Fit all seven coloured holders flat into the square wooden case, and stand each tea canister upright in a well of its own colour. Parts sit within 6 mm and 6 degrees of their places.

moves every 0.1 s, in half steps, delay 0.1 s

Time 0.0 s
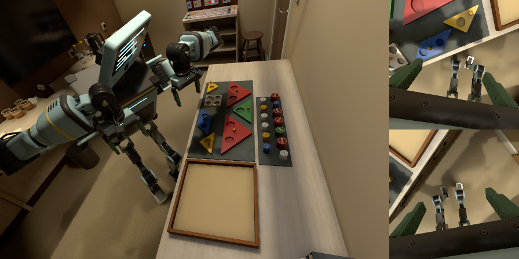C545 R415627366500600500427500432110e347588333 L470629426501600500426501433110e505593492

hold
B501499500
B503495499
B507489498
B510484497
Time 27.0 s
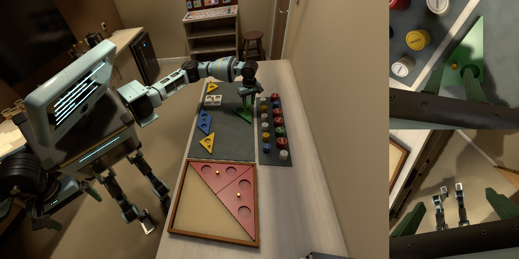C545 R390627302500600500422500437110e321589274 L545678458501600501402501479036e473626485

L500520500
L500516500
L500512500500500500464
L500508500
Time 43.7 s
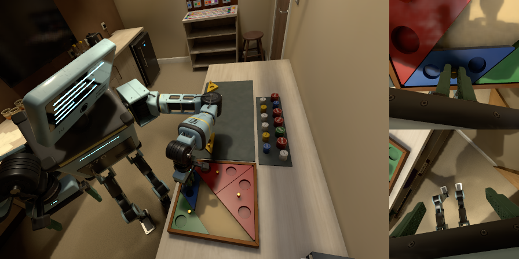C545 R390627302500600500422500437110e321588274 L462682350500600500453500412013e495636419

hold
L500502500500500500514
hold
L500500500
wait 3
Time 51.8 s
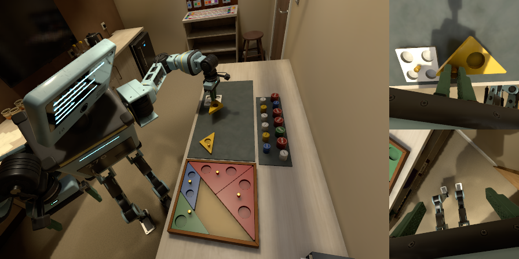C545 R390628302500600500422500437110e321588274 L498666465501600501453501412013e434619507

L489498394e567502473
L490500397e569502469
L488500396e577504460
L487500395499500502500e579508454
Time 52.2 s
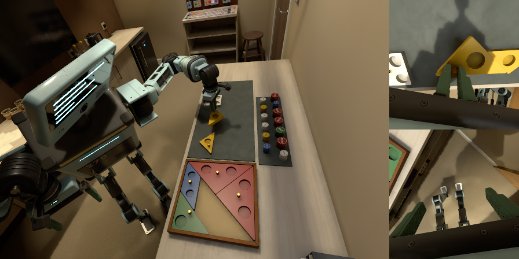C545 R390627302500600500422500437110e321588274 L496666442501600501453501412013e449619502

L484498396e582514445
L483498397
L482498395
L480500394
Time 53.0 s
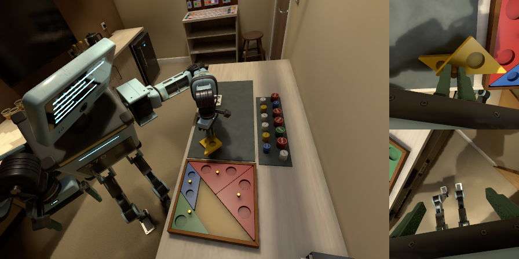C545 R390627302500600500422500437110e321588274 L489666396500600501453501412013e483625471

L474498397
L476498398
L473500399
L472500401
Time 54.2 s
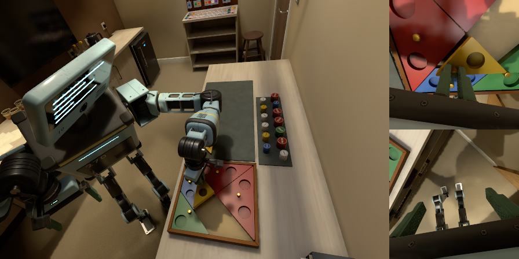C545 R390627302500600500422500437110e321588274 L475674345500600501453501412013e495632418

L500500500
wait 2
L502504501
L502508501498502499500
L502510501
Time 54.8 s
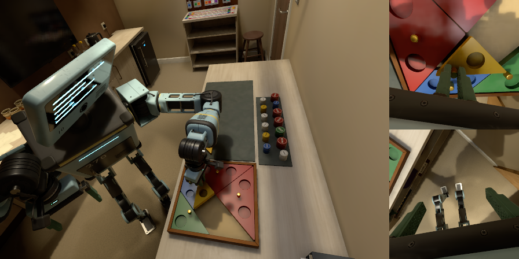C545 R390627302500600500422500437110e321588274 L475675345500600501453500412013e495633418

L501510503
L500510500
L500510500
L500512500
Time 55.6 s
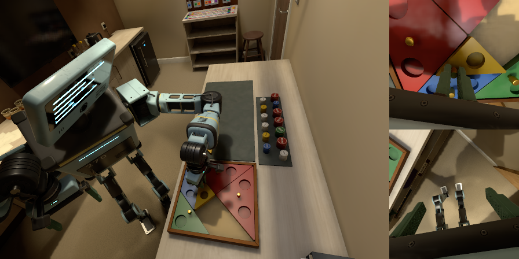C545 R390627302500600500422500437110e321588274 L475680345500600500452500412013e495635419

L499508506
L499508502
L500508500
hold
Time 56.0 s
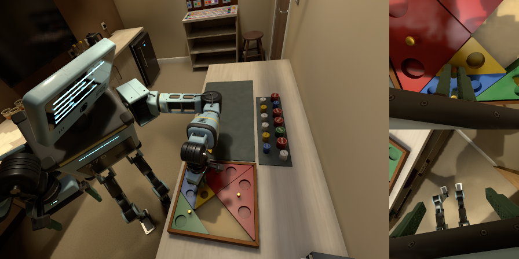C545 R390627302500600500422500437110e321588274 L475682346500600500452500412013e495636420

hold
L500500500500500500514
hold
hold
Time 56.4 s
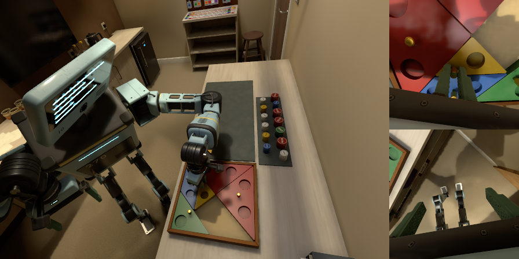C545 R390627302500600500422500437110e321588274 L475682346500600500452500412022e495636420

hold
hold
L500470500
L502442505500500500509
L505440532
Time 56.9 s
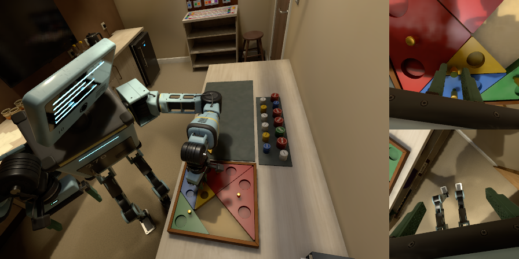C545 R390628302500600500422500437110e321588274 L475680346500600500452500412027e495635420

L512456566
L518476589
L521490600
L521498605
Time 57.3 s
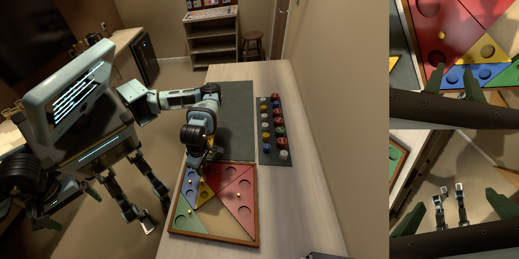C545 R390627302500600500422500437110e321588274 L477670359501600500452500412036e495631432

L519500604
L520502602502498501500
L519504599
L517512586
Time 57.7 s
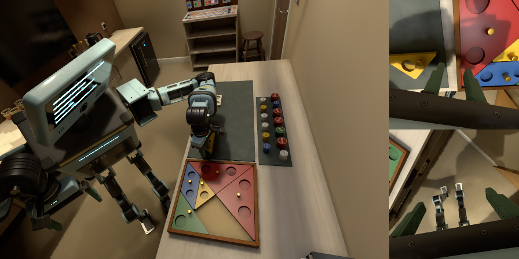C545 R390627302500600500422500437110e321588274 L482670381501600500453500412036e490629457

L515520569
L509530546
L506534526
L503522511
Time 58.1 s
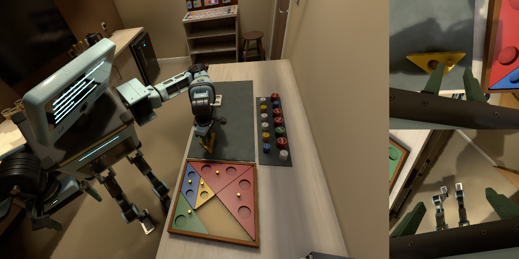C545 R390627302500600500422500437110e321588274 L484674397500600500453500412036e482626473

hold
L500500500
hold
L500502500
L500514500
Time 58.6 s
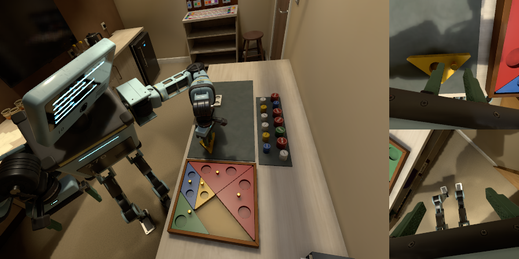C545 R390627302500600500422500437110e321588274 L485677398500600501453501412036e481626475

L500524500
L500524500
L500520500
L500516500
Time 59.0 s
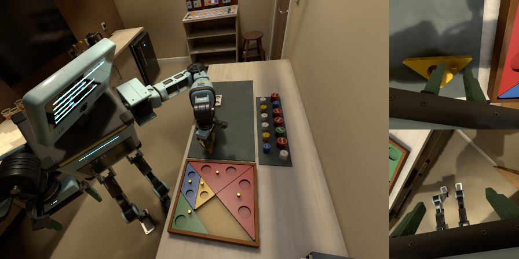C545 R390627302500600500422500437110e321588274 L485681398500600501453501412036e481626475

L500512500500500500464
L500508500
L500504500
hold
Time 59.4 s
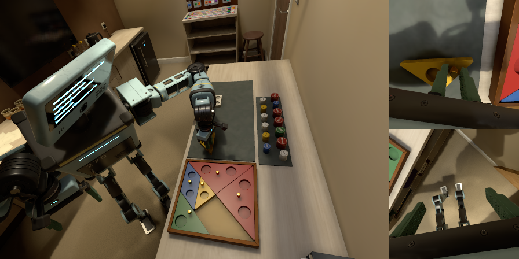C545 R390627302500600500422500437110e321588274 L485684398500600501453501412015e481626475

hold
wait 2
L500484500
L500466500
L500452500
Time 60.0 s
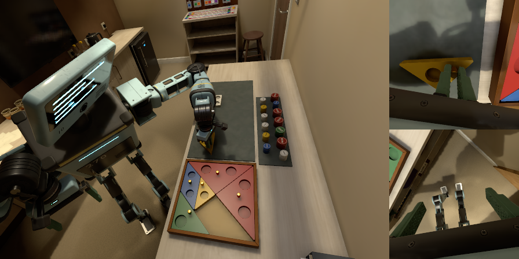C545 R390627302500600500422500437110e321588274 L485682398500600501453501412013e481626475

L499442493500502500500
L500438466500514500500
L502444433500526500500
L504466409500538500500e551510402
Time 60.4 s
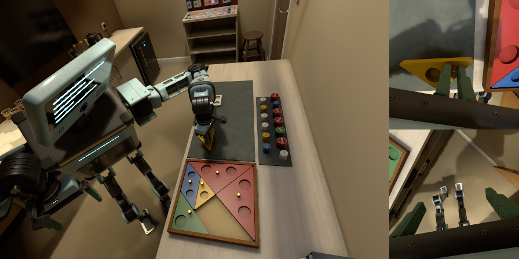C545 R390627303500600500422500437110e321588274 L485670395501600500449501414013e483626472

L504486395500546500500e546506391
L505496391500550500500e537508386
L505500391500550500500e527508387
L503500390498550499500e517504389
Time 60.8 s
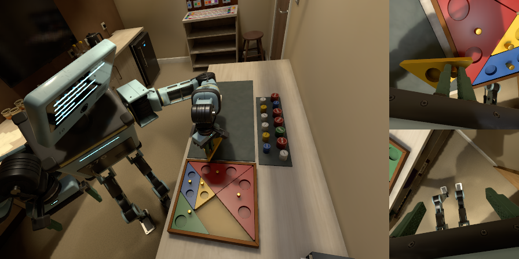C545 R390627302500600500422500437110e321588274 L486666374500600501424501435013e493628448

L505500391498550499500e509504391
L505500391498550499500e501502389
L505502391500550500500e494500394
L505500391498550499500e487496395
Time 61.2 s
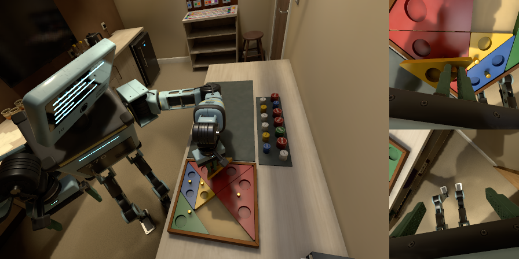C545 R390628302500600500422500437110e321588274 L487666350500600500405500468013e495629424

L505500391498548499500e479494400
L505500391498550499500e472490401
L506500392498550499500
L508502393498550499500
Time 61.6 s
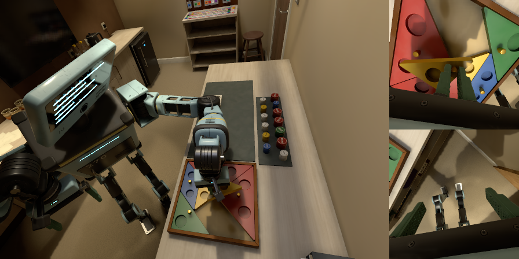C545 R390627302500600500422500437110e321588274 L488666325499600501400499506013e491628400

L505508398498548499500
L505520419499540497500
L505532444497530496500
L505540471498518499500
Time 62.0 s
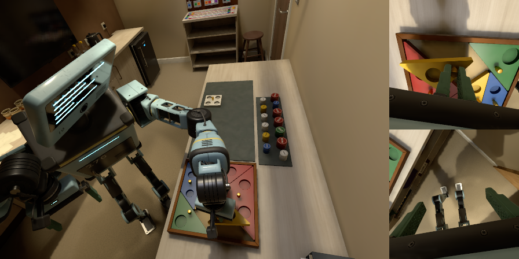C545 R390627302500600500422500437110e321588274 L489668304500600501408499540013e480626379

L505538491
L503524499
hold
hold
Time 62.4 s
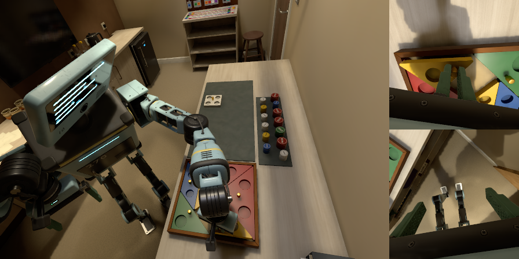C545 R390627302500600500422500437110e321588274 L489675300500600500412500547013e478629376

hold
L502502501
L502504501498500499500
L500508500
L500510500
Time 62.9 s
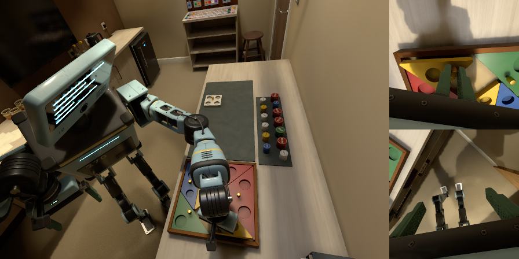C545 R390627302500600500422500437110e321588274 L489675300500600500412500547013e478629376

L500512500
L500512500
L500510500
L500510500
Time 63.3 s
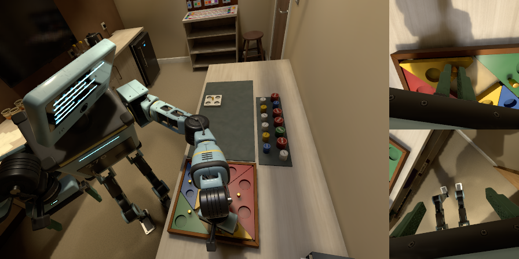C545 R390627302500600500422500437110e321588274 L489678300500600500412500547013e478631376

L500510500
L504510497
L505510496
L503510495
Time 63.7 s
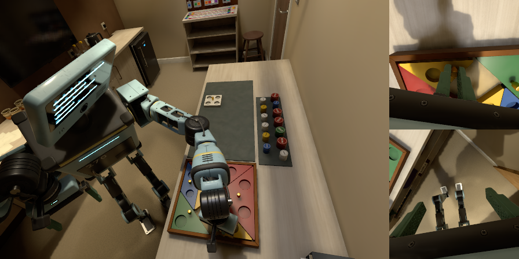C545 R390627302500600500422500437110e321588274 L490680300500600500412500547013e478632376

L502508496
L501506498
L500504500
L500502500
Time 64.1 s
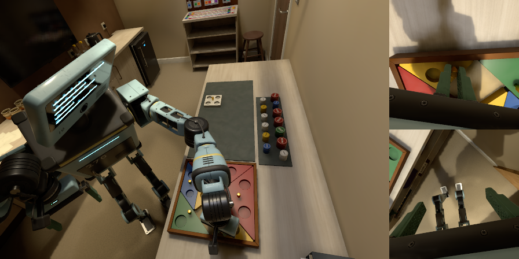C545 R390627302500600500422500437110e321588274 L490682299500600500412500547013e477633375

hold
hold
L500500500500500500514
hold
L500498500
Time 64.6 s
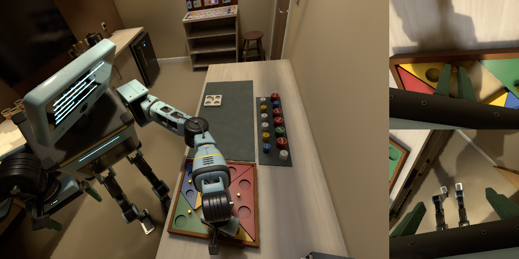C545 R390627302500600500422500437110e321588274 L490682299500600500412500547020e477633375

hold
hold
hold
L500472500
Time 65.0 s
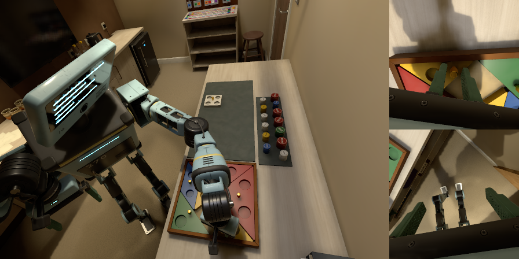C545 R390627302500600500422500437110e321588274 L490682299500600500412500547027e477633375

L500444504500500500509e504466505
L501438532500496500500
L503452565500494500500
L504474589499492502500
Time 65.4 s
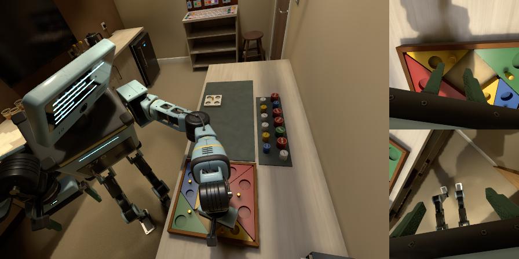C545 R390627302500600500422500437110e321588274 L490672304501600500411501546036e480628378

L504492602501490503500
L504500607502490501500
L504500607502490501500e537506604
L504502607502490501500e529502607
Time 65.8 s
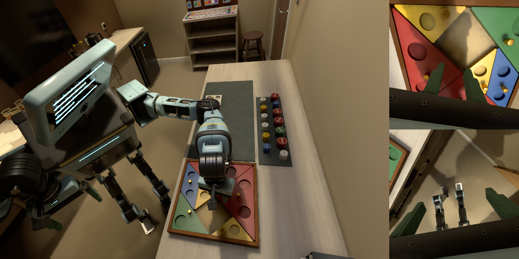C545 R390628302500600500422500437110e321588274 L491669326501600499408501539036e491629399

L505502608502488501500
L504502607501488503500
L505502608501490503500
L505500608502490501500
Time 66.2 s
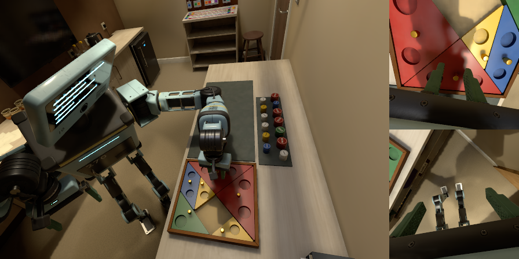C545 R390627302500600500422500437110e321588274 L492669350500600499405501531036e495630422

L505500608502490501500
L503502608502490501500
L504500607500488500500
L505500605500488500500
